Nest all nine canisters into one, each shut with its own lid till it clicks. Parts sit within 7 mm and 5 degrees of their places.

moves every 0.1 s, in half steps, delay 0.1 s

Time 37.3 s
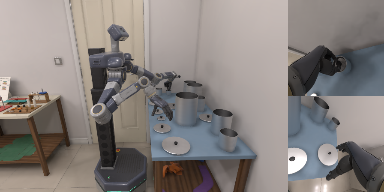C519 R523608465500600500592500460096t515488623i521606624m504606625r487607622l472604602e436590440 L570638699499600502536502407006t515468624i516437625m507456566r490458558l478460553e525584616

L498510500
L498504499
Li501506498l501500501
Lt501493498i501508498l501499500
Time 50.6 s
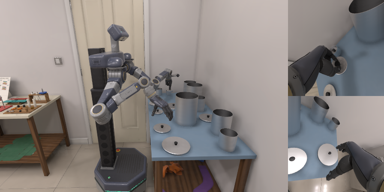C519 R523608465500600500592500460096t515488623i521606624m504606625r487607622l472604602e436590440 L568624669500600499478499402007t515470624i516440625m507455563r490457556l478459551e518588581

L491494572500462500500e529480561
L490494570500462500500e526478564
L490494570500464498500e522478567
L487496567500466498500e518478568
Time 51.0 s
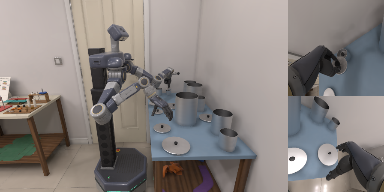C519 R523608465500600500592500460096t515488623i521606624m504606625r487607622l472604602e436590440 L567623685500600500508500400007t515470624i516440625m507455563r490457556l478459551e524584595

L488498561502468500500
L490502552502472500500
L491508539500478500500
L495516522
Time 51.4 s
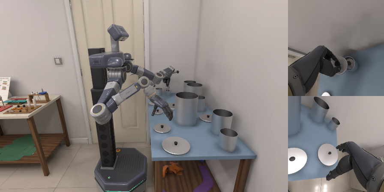C519 R523608465500600500592500460096t515488623i521606624m504606625r487607622l472604602e436590440 L565623698500600500531500405007t515470624i516440625m507455563r490457556l478459551e527580609

L498520507500496500500
L498516500
L498508499
L498504499
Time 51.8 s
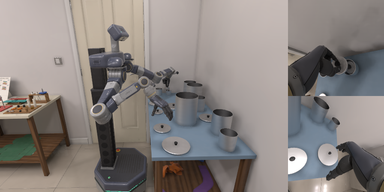C519 R523608465500600500592500460096t515488623i521606624m504606625r487607622l472604602e436590440 L564627701500600500537500407007t515470624i516440625m507455563r490457556l478459551e526580613

hold
hold
hold
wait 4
L508506490514502497500
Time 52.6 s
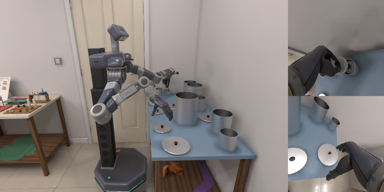C519 R523608465500600500592500460096t515488623i521606624m504606625r487607622l472604602e436590440 L564628701500600500537500407007t515470624i516440625m507455563r490457556l478459551e526581613

L520512479528504495500
L527514475534504496500
L525512477532504494500
L515514486517502496500
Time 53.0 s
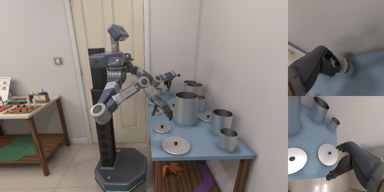C519 R523608465500600500592500460096t515488623i521606624m504606625r487607622l472604602e436590440 L569630698503598520535518408007t515470624i516440625m507455563r490457556l478459551e523588606

L503512497506500499500
L499512502
L498510500e502498500
L497504505
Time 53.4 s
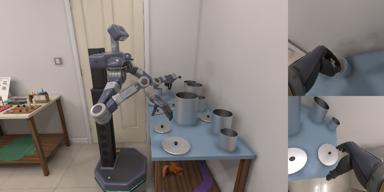C519 R523608465500600500592500460096t515488623i521606624m504606625r487607622l472604602e436590440 L570633697504597525534522409007t515470624i516440625m507455563r490457556l478459551e521592604

L496500507
L493498512
L493500512498500499500
L495502512490500494500
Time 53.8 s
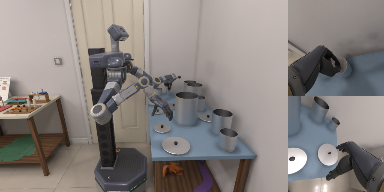C519 R523608465500600500592500460096t515488623i521606624m504606625r487607622l472604602e436590440 L570633699504597525534522409007t515470624i516440625m507455563r490457556l478459551e521591605

L494504510482500492500
L494506510477498491500
L494506508477498491500
L497506503482500494500
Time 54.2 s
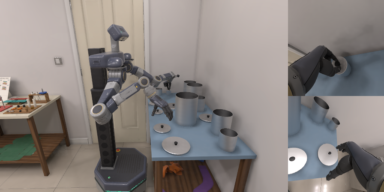C519 R523608465500600500592500460096t515488623i521606624m504606625r487607622l472604602e436590440 L569635700510599511536507407007t515470624i516440625m507455563r490457556l478459551e523588608

L498504500491500496500
hold
hold
hold
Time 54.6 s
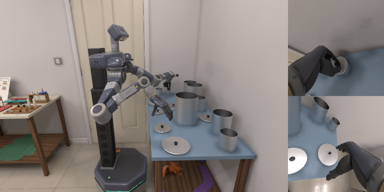C519 R523608465500600500592500460096t515488623i521606624m504606625r487607622l472604602e436590440 L569636700512599505536500407007t515470624i516440625m507455563r490457556l478459551e524586610

L498502499
L498506499
L498510500
L498512500t501486496
L498518500
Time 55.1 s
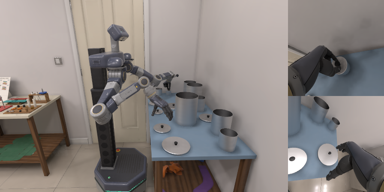C519 R523608465500600500592500460096t515488623i521606624m504606625r487607622l472604602e436590440 L569636700512599505536501407007t515470624i516440625m507455563r490457556l478459551e524586610

L498522500
L498528500
L498532500
L498536500
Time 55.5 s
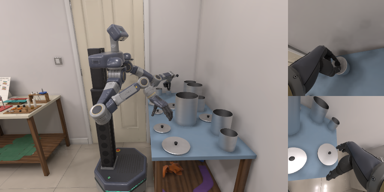C519 R522608465500600500592500460096t515488623i521606624m504606625r487607622l472604602e436590440 L569636700513599506536501407007t515470624i516440625m507455563r490457556l478459551e524587610

L498540500
L498544500
L501504506500500500500
hold
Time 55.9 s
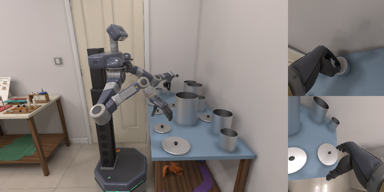C519 R522609464500600500592500460096t515488623i521606624m504606625r487607622l472604602e437590440 L569637700513599506536501407007t515469624i516440625m507455563r490457556l478459551e524587611

hold
hold
L495506497500500500500
hold
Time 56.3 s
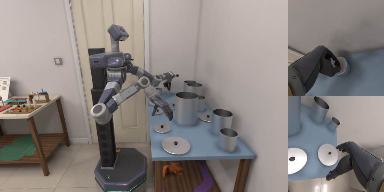C519 R523608465500600500592500460096t515488623i521606624m504606625r487607622l472604602e436590440 L570636701513599506536501407007t514469624i516440625m507455563r490457556l478459551e524587610

hold
Lt501493499i501507498
L498508499t500501500i500501500
Lt500502500i500498500
L498508499499500502500t500503500i500497500
L498504500496500507500t500504500i500496500
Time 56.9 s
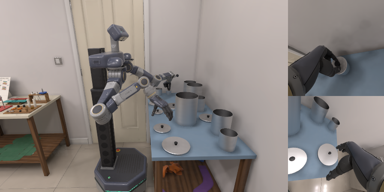C519 R523608465500600500592500460096t515488623i521606624m504606625r487607622l472604602e436590440 L570637701513599506536501407008t514470624i516439625m507455563r490457556l478459551e524587610

L500500502493500514500t500508500i499492500m500500502r500501502l500501501
L503492503492500516500t500509501i499491500m500500504r500503503l501503503
L501486504492500516500t501508501i499491500m499500506r500502506l500502505
L499486504494500510500t501500501i500497500m499500506r500501504l500501503
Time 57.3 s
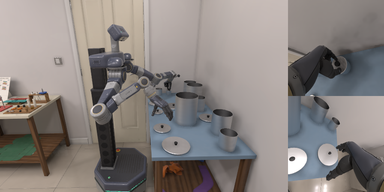C519 R523608465500600500592500460096t515488623i521606624m504606625r487607622l472604602e436590440 L570636701503600501536500407020t515478624i515430625m507455566r490459558l479461553e525584615

Lt500497500i500501500m500500505l500500502
Lm500500502r500500502l501500502
Li500502500m500500502
Lt500496500i500503500m500501503r500500504l501500503
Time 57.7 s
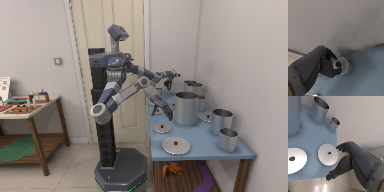C519 R523608465500600500592500460096t515488623i521606624m504606625r487607622l472604602e436590440 L570634701500600500536500407019t515476624i515430625m506455571r490460562l479461557e526581618

L498502500t500489500i500511500
L496502501t500489500i501511500l500500502
L494502501t500498499i500502499
L496500501t501496498i501503498m500500498r500500499l500499499
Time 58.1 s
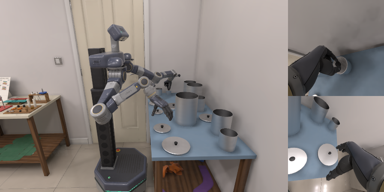C519 R523608465500600500592500460096t515488623i521606624m504606625r487607622l472604602e436590440 L570635701500600500536500407007t515469625i515437626m506456574r490460566l479461560e525581618

Lt501490497i501508497m500500497r500500497l501500497
Lt501489497i501510497m500500497l501500497
L498494500t501489497i501510497m500500497r500500497l501500497
L498488500i502510497m500500497r500500497
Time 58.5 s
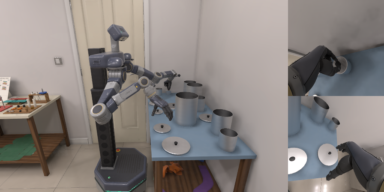C519 R523608465500600500592500460096t515488623i521606624m504606625r487607622l472604602e436590440 L570635701500600500536500407006t515468624i515438625m507456571r490460563l479461557e525582618

L498478500m500500497l500500498
L498468499m500500497r500500497l500500498
L496456499m500500497l500500498
L492446500m500500497r500499497l500499498e510476491
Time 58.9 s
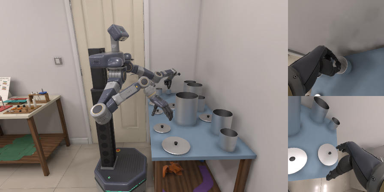C519 R523608465500600500592500460096t515488623i521606624m504606625r487607622l472604602e436590440 L570630701500600500536500407006t515468624i516438625m507456567r491460560l479461554e526580617

L487434499500498500500e514470488
L481424498500496502500t501489497m500500497r499499498l500499499
L467420498500496500500
L452424497500494500500
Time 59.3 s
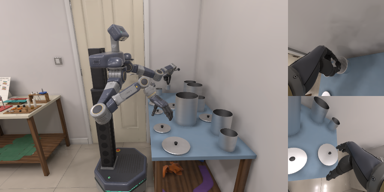C519 R523608465500600500592500460096t515488623i521606624m504606625r487607622l472604602e436590440 L567615701500600500538500407006t515468624i516437625m507456564r490459557l479460552e528575615

L429446497500490500500m500499499r500499499l500499499
L413472496500488500500e499508469
L408490495500488500500
L415498496500490502500
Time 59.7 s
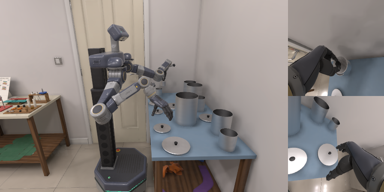C519 R523608465500600500592500460096t515488623i521606624m504606625r487607622l472604602e436590440 L551605700501600500544500410006t515468624i516437625m507455562r490458556l478458551e529574609

L429504497499492502500
L446508497498492500500
L468512497
L487516499
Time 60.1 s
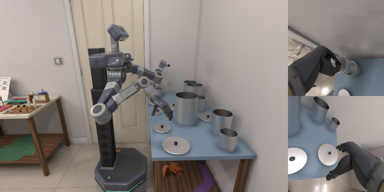C519 R523608465500600500592500460096t515488623i521606624m504606625r487607622l472604602e436590440 L537606699500600499550499413006t515468624i516437625m507455562r490458556l478458551e528579605

L496514501
L498510500
hold
L498500500
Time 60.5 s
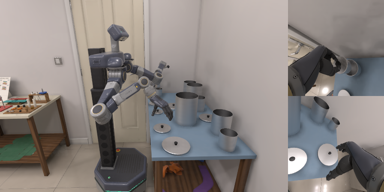C519 R523608465500600500592500460096t515488623i521606624m504606625r487607622l472604602e436590440 L536609699500600499550499413006t515468624i516437625m507455562r490458556l478458551e527581605

hold
hold
L504502501500500502500
L511504502
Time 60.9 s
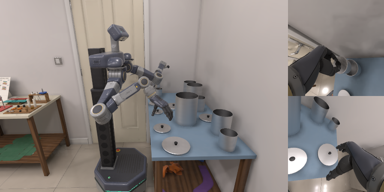C519 R523608465500600500592500460096t515488623i521606624m504606625r487607622l472604602e436590440 L536609700500600499550500413006t515468624i516437625m507455562r490458556l478458551e527581605

L513506501
L513508501499500502500
L511514502
L506520501e500500500
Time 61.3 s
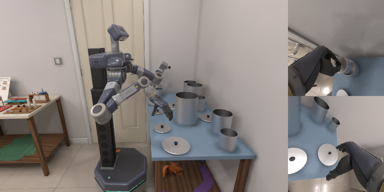C519 R523608465500600500592500460096t515488623i521606624m504606625r487607622l472604602e436590440 L540611700498600499550500413006t515468624i516437625m507455562r490458556l478458551e527581606

L502530501
L500538500t502489497i501510497r500499500
L498552500
L498560500
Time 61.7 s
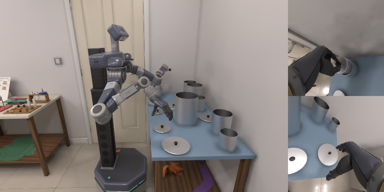C519 R523608465500600500592500460096t515488623i521606624m504606625r487607622l472604602e436590440 L540619700498600499550500413006t516468624i516437625m507455562r490458556l478458551e526583606

L498558500
L498548500
L498536500
L498528499
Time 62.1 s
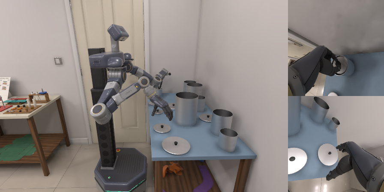C519 R523608465500600500592500460096t515488623i521606624m504606625r487607622l472604602e436590440 L540631700498600499550500413006t516468624i516437625m507455562r490457556l478458551e523589606

L498518499e500502498
L498510500
hold
hold
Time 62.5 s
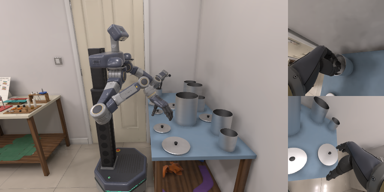C519 R523608465500600500592500460096t515488623i521606624m504606625r487607622l472604602e436590440 L540634700498600499550500413006t516468624i516437625m507455562r490457556l478458551e522590606

hold
L498504500t501495499i501505499
Lt500499500i500501500
L498502500t500501500i500499500
L498500500t500503500i500497500
L498492500t500504500i500496500
L498482500
L498466500501500498500t500504500i500499500m500501504r500502502l500501502
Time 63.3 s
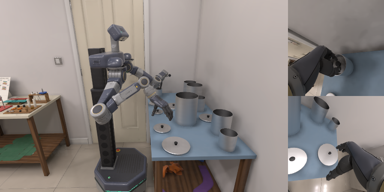C519 R523608465500600500592500460096t515488623i521606624m504606625r487607622l472604602e436590440 L540633700498600499550500413012t516472624i515433625m507455562r490457556l478458551e522590606

L498456499i500499500m500502507r500501504l500501503
L498460499501500498500m500502507r500501503l501503504
L498470500i500499500m500500506r500501506l501501505
L498484500m500500502
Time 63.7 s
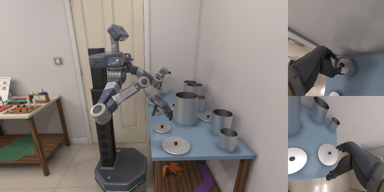C519 R523608465500600500592500460096t515488623i521606624m504606625r487607622l472604602e436590440 L540625700499600500550500413015t516475624i515432625m507457570r490459560l479461555e523588605

Lm500500502r500501504l500500503
Lt499501500m499500502
Lr500500502l500500502
Li500499500
Lt500504501i500494501m500500505
Lt500515502i502486502m499495523
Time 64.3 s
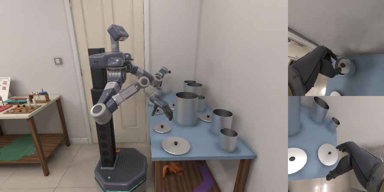C519 R523608465500600500592500460096t515488623i521606624m504606625r487607622l472604602e436590440 L540624700499600500550500413016t515475624i516431625m506457573r490460566l478461560e524587605

Lt500527501i505474501m499472544
Lt500530498i507472498m499448544
Lt500521497i504483498m501449525
Lt500511497i503491498m501464506
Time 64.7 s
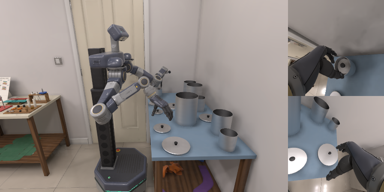C519 R523608465500600500592500460096t515488623i521606624m504606625r487607622l472604602e436590440 L540624700499600500550500413069t515502626i520404626m505430619r490460566l478461560e524587605

Lm501483500
hold
hold
hold
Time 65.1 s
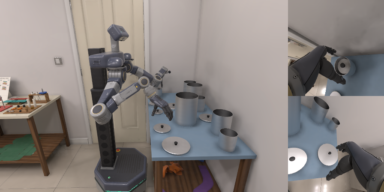C519 R523608465500600500592500460096t515488623i521606624m504606625r487607622l472604602e436590440 L540624700499600500550500413096t515512623i523395624m506394626r490460566l478461560e524587605

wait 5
L493500489500506498500t500495502i500502501m500502500
L490500476500512498500t500484502i500510501m500510500
L484502461500520500500t500484502i500511501m500512500e486516450
L479504447500526500500t500489500i501511500m500511500
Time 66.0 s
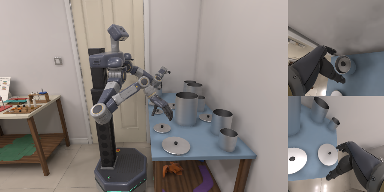C519 R523608465500600500592500460096t515488623i521606624m504606625r487607622l472604602e436590440 L539624697500600500546500411092t515506625i523399626m506397626r490460566l478461560e523588602

L477506438500530500500t500492499i501510499m500511499
L476510434500532500500t500491500i500510500m500511500
L475516432500534500500t500488500i500512500m500512500
L475520430500534500500t500489500i500512500m500512500e441534434
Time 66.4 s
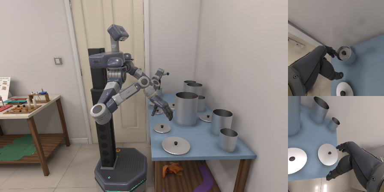C519 R523608465500600500592500460096t515488623i521606624m504606625r487607622l472604602e436590440 L535626684500600500525500403062t515491625i524414625m506413625r490460566l478461560e515595587

L473522430498534500500t500500499i500501500m500501500
L473526432498534500500t501495499i500503499m500503499r500500498l500500498
L476532436500532500500t500501500i500501500m500501500r499500500l501500500
L478538444500528500500t500496500i500505500m500504500r500500499l500500499
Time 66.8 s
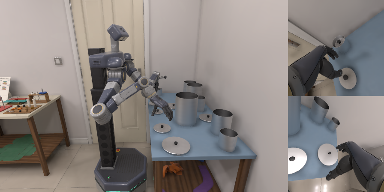C519 R523608465500600500592500460096t515488623i521606624m504606625r487607622l472604602e436590440 L530631669500600500499500400047t515483624i524422625m506421625r490460566l478461559e500603574

L485544464498518500500t500499500i500502500r500500501l500500501
L492548483498510500500t500496500
L497546495t500492499i499503499m500503499r500500498l501500499
L498536500t500499500i500501500m500501500r500499500l501500500
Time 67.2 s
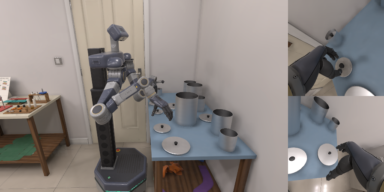C519 R523608465500600500592500460096t515488623i521606624m504606625r487607622l472604602e436590440 L526640660500600501484501401040t515480624i524426625m506425625r490460566l478461560e484610568

L498524500t500503500i500499500r500500501
L500514500i500498501l500500501
L500508500
L499504502
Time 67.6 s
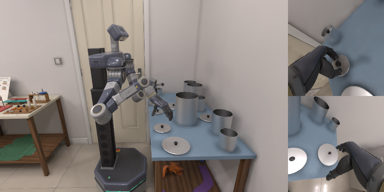C519 R523608465500600500592500460096t515488623i521606624m504606625r487607622l472604602e436590440 L526646660500600500484500401039t515480624i524426625m506426625r490460566l479461560e482611568

L499502502
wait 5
L499500502
hold
hold
hold
